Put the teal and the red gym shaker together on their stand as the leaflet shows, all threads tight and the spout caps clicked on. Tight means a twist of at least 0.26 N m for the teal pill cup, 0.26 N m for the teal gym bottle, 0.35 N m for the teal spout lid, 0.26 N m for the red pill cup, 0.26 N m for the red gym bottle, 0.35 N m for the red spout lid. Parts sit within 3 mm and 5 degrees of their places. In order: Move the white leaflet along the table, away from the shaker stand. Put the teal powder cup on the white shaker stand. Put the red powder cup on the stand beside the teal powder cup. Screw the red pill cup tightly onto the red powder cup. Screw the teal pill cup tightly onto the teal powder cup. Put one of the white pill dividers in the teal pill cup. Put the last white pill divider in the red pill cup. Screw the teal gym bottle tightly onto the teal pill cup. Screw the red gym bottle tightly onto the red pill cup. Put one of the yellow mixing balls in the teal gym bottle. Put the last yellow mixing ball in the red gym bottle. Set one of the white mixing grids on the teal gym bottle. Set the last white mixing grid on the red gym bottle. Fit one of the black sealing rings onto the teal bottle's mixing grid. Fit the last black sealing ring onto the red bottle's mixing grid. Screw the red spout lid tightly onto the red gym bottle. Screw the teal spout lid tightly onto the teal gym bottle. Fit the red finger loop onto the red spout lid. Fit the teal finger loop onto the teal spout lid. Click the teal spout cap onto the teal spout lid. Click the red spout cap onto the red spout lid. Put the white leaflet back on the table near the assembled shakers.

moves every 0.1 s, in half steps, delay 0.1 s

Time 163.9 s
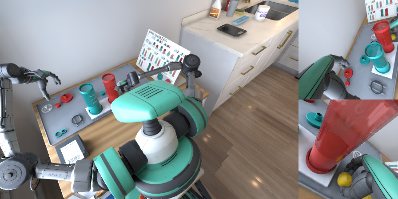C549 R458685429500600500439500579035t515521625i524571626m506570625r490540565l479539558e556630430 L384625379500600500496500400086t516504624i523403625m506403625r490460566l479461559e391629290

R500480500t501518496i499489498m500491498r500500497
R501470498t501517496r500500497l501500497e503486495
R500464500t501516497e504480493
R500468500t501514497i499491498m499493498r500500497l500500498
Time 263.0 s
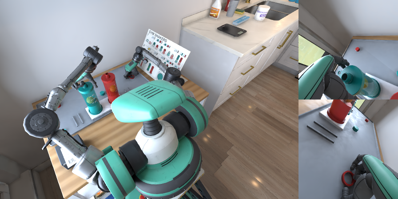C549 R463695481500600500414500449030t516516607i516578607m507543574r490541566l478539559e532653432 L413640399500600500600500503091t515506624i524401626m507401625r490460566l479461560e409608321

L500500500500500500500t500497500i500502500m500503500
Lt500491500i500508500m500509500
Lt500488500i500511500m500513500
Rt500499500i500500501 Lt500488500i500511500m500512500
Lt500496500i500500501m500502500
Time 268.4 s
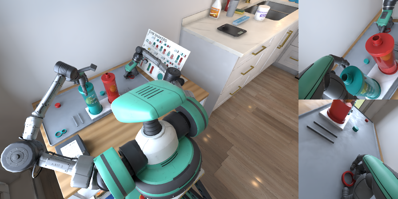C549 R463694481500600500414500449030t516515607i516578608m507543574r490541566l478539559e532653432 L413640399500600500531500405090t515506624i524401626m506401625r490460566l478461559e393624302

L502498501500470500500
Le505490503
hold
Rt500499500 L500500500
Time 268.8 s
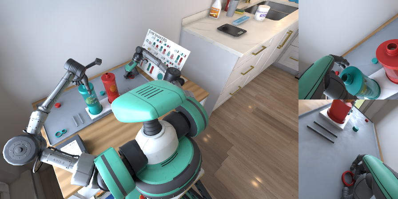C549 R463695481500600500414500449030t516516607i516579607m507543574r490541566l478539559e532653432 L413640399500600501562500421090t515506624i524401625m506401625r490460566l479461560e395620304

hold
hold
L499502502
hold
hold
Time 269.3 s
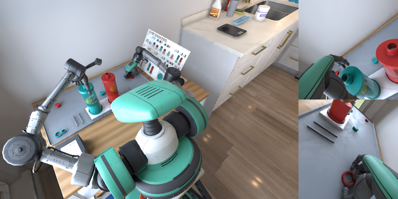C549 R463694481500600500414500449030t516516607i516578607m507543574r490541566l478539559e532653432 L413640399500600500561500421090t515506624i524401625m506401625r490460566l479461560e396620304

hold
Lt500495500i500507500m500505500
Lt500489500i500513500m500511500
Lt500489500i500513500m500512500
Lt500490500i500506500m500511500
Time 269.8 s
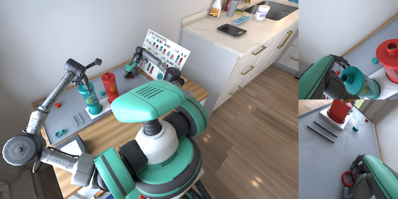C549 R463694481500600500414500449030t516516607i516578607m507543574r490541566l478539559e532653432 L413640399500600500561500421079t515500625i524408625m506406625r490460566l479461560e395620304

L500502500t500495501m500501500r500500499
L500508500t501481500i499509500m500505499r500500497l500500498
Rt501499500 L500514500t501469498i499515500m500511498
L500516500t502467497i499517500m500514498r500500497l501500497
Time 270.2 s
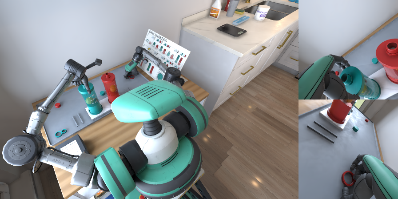C549 R463694481500600500414500449030t516516607i516578607m507543574r490541566l478539559e532653432 L413641399500600501561501421072t515497625i524411625m506410625r490460565l479461558e395620304

L500520500t502466496i499520499m500517498r500500497
L499522502r500500497l501500498
L499522502i498520499r500500497l500500498
Ri500500501 L499524502i498519499r500500497l500500498
L499528502
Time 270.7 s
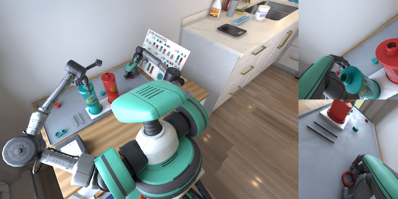C549 R463694481500600500414500449030t516516607i516578607m507543574r490541566l478539559e532653432 L413641399500600502561502421071t515496624i524411625m506410625r490460561l479460556e395621304

L499532502r500499497l500499498
Rt501500500 L499532502496512499500
L497530501496530499500
L497528501496554499500r499499499l500499498
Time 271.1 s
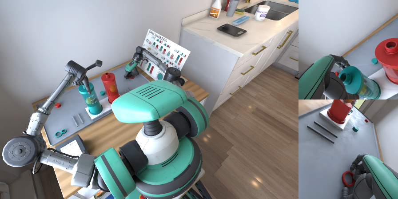C549 R463694481500600500414500449031t516515607i516578608m507543574r490541566l478539559e532653432 L413642400499600502559502419071t515496624i524411625m506410625r491459558l479460553e395622303

Ri500499500 L497526501496578499500
L497526501496594499500
Rt500500499 L496526499497598501500r500499499
L496526499498590499500
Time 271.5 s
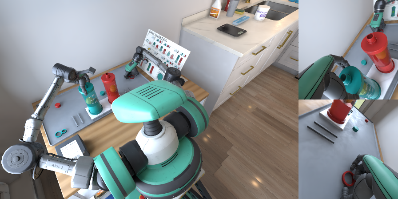C549 R463694481500600500414500449030t516515607i516578608m507543574r490541566l478539559e532653432 L413642399499600501519501402071t515497624i524411625m506410625r490459557l478459551e392629300

L494526501498578499500
L496526502497564501500
L496526502496552499500
Rt499499500 L497526501496538499500
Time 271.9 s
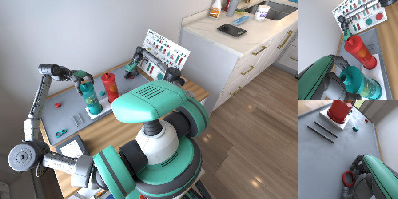C549 R463695481500600500414500449030t516516607i516578608m507543574r490541566l478539559e532653432 L413642399500600502454501411071t519497624i523411625m505411625r490458556l478459551e391634305

hold
L497526501497508501500
hold
hold
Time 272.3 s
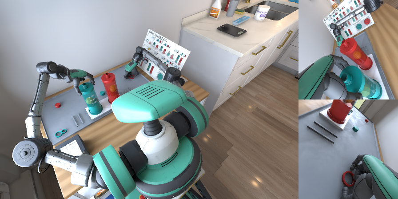C549 R463694481500600500414500449030t516516607i516578608m507543574r490541566l478539559e532653432 L413642399500600502442501419070t523497624i522411625m504412624r490458556l478459551e391635308

hold
Rt500505499i500494500
Rt501511499i501489500
Rt500502500i500498500
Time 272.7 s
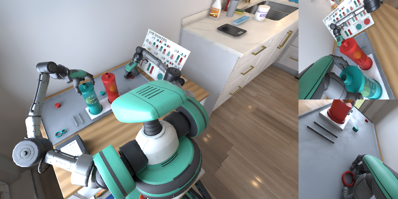C549 R463695481500600500414500449029t516516607i516577608m507543574r490541566l478539559e532653432 L413642400500600502441501419070t523497624i522411625m504412624r490458556l478459551e391635308

Rt501503499i501497499m500500497r500500497l501501498
hold
Rm500500497r500500497l501500497
Rt500502500i500497500m500500497r500500497l500500498
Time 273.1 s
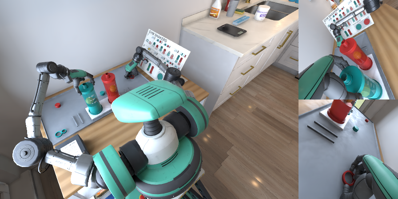C549 R463695481500600500414500449021t516521606i517572607m507543573r490541565l479539558e532653432 L413642400500600502441501419071t522497624i522411625m504412624r490458556l478459551e391635308

Rt500503500m500500497l500500498
R499504502i500496500m500500497r500500497l500500498
Rt500504499m500500497r500500497l501501498
Rm500500497l501501498 L497526501
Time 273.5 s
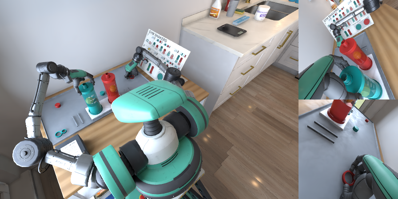C549 R463695481500600500414500449020t517522606i517572607m507544568r490540561l479540555e532653432 L413642399500600502441501419071t521497624i523411625m504412624r490458556l478459551e391635308

Rr500501498l500501498
Ri501496499m500501498
hold
Rt500503500r500501499
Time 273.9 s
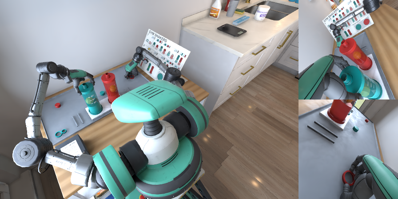C549 R463695481500600500414500449020t517523606i517572607m507544565r490541558l478541553e532653432 L413642399500600502441501419071t521497624i523411625m505412624r490458556l478459551e391635308

hold
hold
R499498502 L497518501t498483500i500510501m501508500
R499490502 L497510501t501500500i500500501m500501500
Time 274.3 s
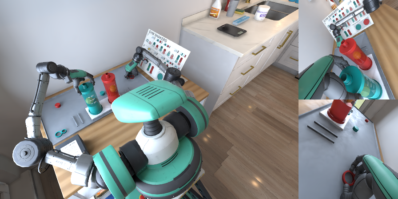C549 R463695481500600500414500449020t516523606i517572607m507545565r490542558l478541552e532653432 L413642399500600502441501420071t520497624i523411625m505411624r490458556l478459551e391635308

R497478501 L497506501t500501500i500499500m500499500
R497468501t500502499i500497499 L500502500t500501500i500499500m500499500
R498466499m500500502r500500501l500500501 L501498498t499501500i500498499m500498500
R501470498i500498500r500500502 Lt500502500i500497500m500498500
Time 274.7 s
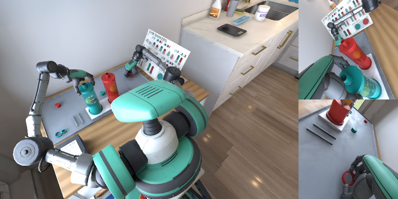C549 R463691481500600500414500449020t516522606i517571607m507545565r490542558l478541552e532651432 L412642400500600500440500420075t521499624i523409625m505410625r490458556l478459551e391635309

R501484498m500499502l501499502 Lt497507500i500492500m500491500r500500503l500500502
Rm500499502 Lt496506500m501492500r500501504l500501503
R500502500 Lt496504500r500502508l501502506
Lt497501500
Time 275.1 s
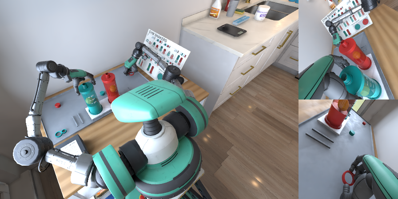C549 R463686481500600500414500449020t516523606i517572608m507544567r490542560l479540554e531649432 L413642399500600500440500420089t519505624i524402625m505402625r490458558l478459553e391635309

L500500500t498500500l500500503
L500498500r500500502l500500502
L500486500r500500502l500500502
L500470500
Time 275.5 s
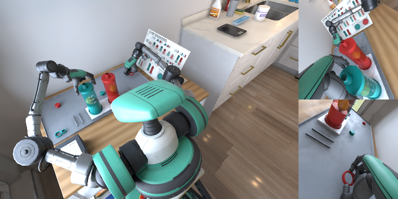C549 R463686481500600500414500449020t516523606i517572608m507544568r490542560l479540554e531649432 L412642399500600500440500420091t516506624i524401625m506401625r490460564l479460557e391635309

L501456498
L501450498
L500460500
L500472500
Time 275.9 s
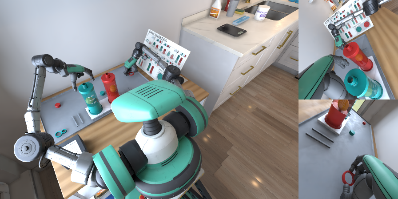C549 R463687481500600500414500449020t516523606i517572608m507544568r490542560l479540554e531649432 L413633399500600500440500420091t515506624i523401625m506401625r490460566l479460559e393631312

L500486500
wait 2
Lm501500501
Li499499500m500506500
Lt499502500i496497500m499528494
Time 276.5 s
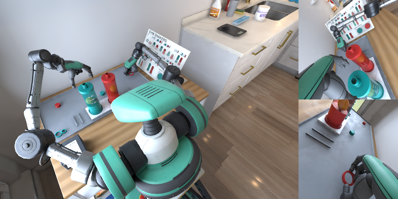C549 R463687481500600500414500449020t516523606i517572608m507544568r490542560l479540554e531649432 L412629399500600500440500420091t515506624i523401625m506400625r490460566l479460559e394629313

Lt500505499i494495499m499549472
Lt500505499i493496499m500546457
Lt500504499i495497499m502526459
Lm501508480
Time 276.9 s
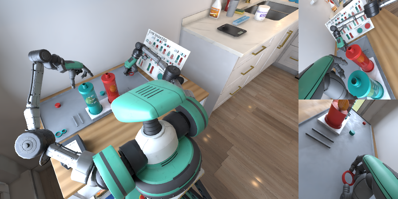C549 R463687481500600500414500449020t516523606i517572608m507544568r490542560l479540554e531649432 L412629399500600500440500420073t515510624i517395624m505449599r490460566l479460559e394629313

Lm500502493
Lm500500496
R500498500 L499500497500502500500t500497501i500503501
R499486497500502500500 L494496491500504500500t500492502i500508502
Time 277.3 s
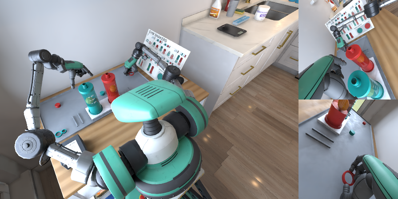C549 R463687481500600500414500449020t516523606i517572608m507544568r490542560l479540554e531649432 L412629399500600500440500420072t515512623i515394624m506457577r490460566l479460559e394629313

R498472492500506500500 L482492483500508500500t500489501i500511501
R495450485500518500500 L468488469500518500500t500488501i500512501
R493430478500530500500 L455490456499530502500t500491498i500512494e498496492
R492418476500540500500 L447500446499542502500t500491493i500512487e497500493
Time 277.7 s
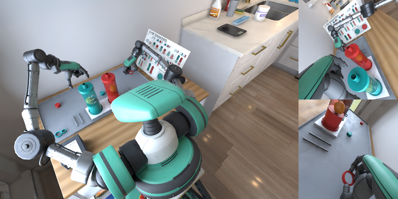C549 R462683480500600500412500452020t516523606i517572608m507544568r490542560l479540554e535648433 L410628397500600500436500423058t515503625i515404625m506456574r490460566l479460559e394629313

R492412473500548500500 L445512442499548502500t500489486i501511483e496506495
R490418472500552500500 L446538448496550502500t501488488i500504496
R487412472500552500500e537460495 L452552454496550502500t500490497i501507499m500500498r500500498l500500499
R487412470500552500500t500502500i500496498r500499501e524452492 L457564457498550503500t500499495i500501496m501500500r500499500l500501501e493516486
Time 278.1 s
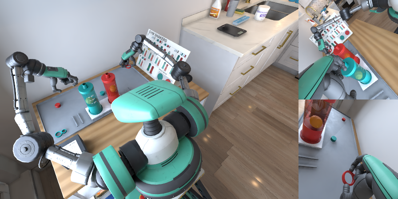C549 R461665475501600500402501482020t516523606i517572608m507544568r490542560l479540554e546642433 L398629385499600500415499447035t515489615i516421611m506456574r490460566l479460559e393631311

R487414465500552500500t501503500m500500499r500499500 L461570457498548503500t500498497i501503498r500500499l500501500e494492470
R486418460500554500500i501495498r500500499l500501499e503476492 L464572460499548504500t501491495i501507498m500500498r500500498l501500498e498478467
R485426457500554500500m500501498 L465574462501548503500t500501498i500498500m499500500r500500501l501500500
R480436451500554500500t500504499m500501498r499501498e493482493 L464574464499548502500t500498500i500503497m500500499r500500499l500499500e505474482
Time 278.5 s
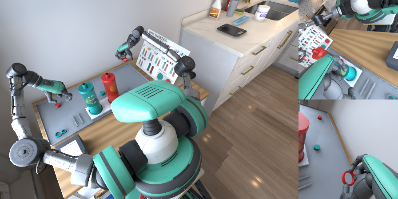C549 R457644466500600500403500526020t517522607i517571607m507544567r490541560l479540554e548633432 L388646375496600500401496486026t516481609i516425610m507456574r490460565l479461559e392631306

R475446443500556500500l500500499e493436478 L464576464499550502500t500505498i500496498m500500502r500500502l500500502e510466485
R472460434500556500500m500500499 L462574463502548504500t500503499i500497499e504478491
R473466425500556500500 L463574461502548504500e500494493
R469486420501554498500 L463576461499548504500e498504496
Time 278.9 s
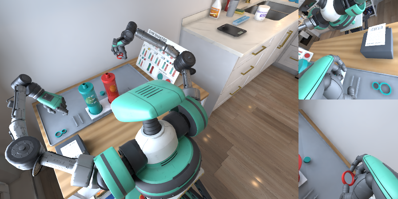C549 R452632454499600500422499563020t517522607i517571607m507544565r490542558l478541553e546622428 L379662367494600502403494522027t516482607i516424608m506456574r490460566l479461559e393626302

R466492420501554498500 L464574464501548503500e497510491
R467498419500552500500 L469568470501540503500
R469502417500552500500 L477560477501532503500
R471506424500546500500 L487544484501520503500
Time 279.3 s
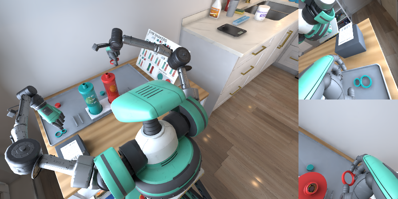C549 R446630439500600500449500586020t517522607i517571607m507544565r490542558l478541553e536614422 L372676360494600504414493551030t516484607i516422608m506456574r490460566l479461560e392629300

R475506433500536500500 L492530490
R481506452500522500500 L498514496500502500500
R489506469500510500500
R495502485e492492490
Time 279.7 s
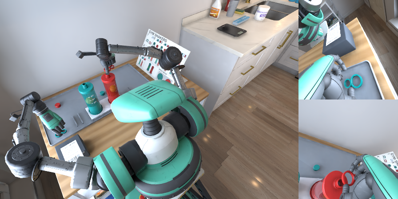C549 R439631422500600500479500598020t517522607i517571607m507544565r490542558l478541553e524609416 L369685357494600505421492561030t516484607i516422608m506456574r490460566l479461560e391632299

R499500494498500499500
hold
L500498500
hold
